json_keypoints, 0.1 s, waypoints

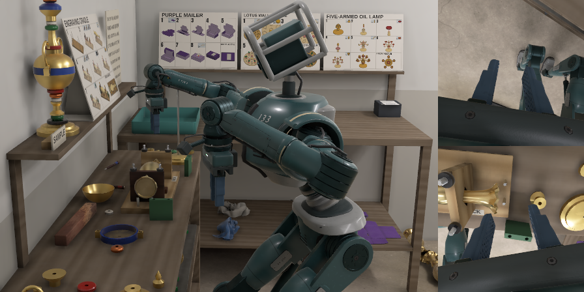R 351 -509 931, 0 0 -100, 4 -100 0, 45. L 321 321 951, -1 0 -100, 0 -100 0, 32. Base. Camera 639 1586 1420, -24 -94 -25, -97 24 1
{"right": {"points": [351.6, -509.1, 1051.5, 350.1, -476.2, 931.6, 352.8, -541.0, 931.3]}, "left": {"points": [322.1, 321.0, 1070.6, 321.4, 295.5, 950.5, 321.3, 347.3, 950.7]}, "base": [0.0, 0.0, 0.000]}

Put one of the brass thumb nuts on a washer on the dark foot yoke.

{"right": {"points": [331.1, -567.7, 1051.4, 324.5, -535.4, 931.6, 337.3, -599.1, 931.3]}, "left": {"points": [322.4, 322.2, 1069.7, 321.6, 296.7, 949.6, 321.0, 348.4, 949.8]}, "base": [-0.5, -0.3, 0.000]}
